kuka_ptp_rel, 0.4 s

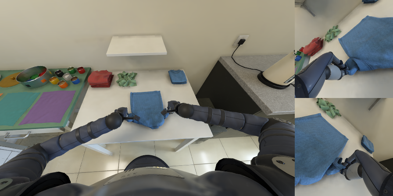R joints 41 54 -76 122 17 -68 73, 448 -183 44, 0 0 -100, 100 7 0, 0, tips 15 41 124, 22 51 126, 5 41 122, -12 47 122, -28 49 109. L joints 27 39 -65 124 6 -84 71, 420 117 43, 0 -1 -100, -100 -1 0, 0, tips 14 -43 125, 22 -52 126, 5 -47 124, -13 -47 121, -28 -49 109. Torso joints 728. Base. Camera 124 -5 651, 60 -4 -80, -7 -100 0

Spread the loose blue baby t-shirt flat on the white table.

R: PTP_REL {A1 -2.14, A2 3.14, A3 0.56, A4 2.53, A5 -1.74, A6 -0.55, A7 3.00}
L: PTP_REL {A1 -2.35, A2 2.74, A3 1.22, A4 2.33, A5 -1.24, A6 -1.09, A7 2.72}
L: GRIP(0.5)
